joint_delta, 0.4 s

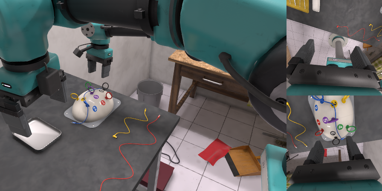R joints -5 66 33 -9 81 -73, 844 -224 160, 1 19 -98, 98 -19 -3, 59. L joints -13 34 70 -20 81 17, 691 239 367, 0 0 -100, 0 -100 0, 94. Camera 403 491 663, 26 -76 -60, -93 -36 5

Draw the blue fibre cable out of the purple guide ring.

R500501500498497495483
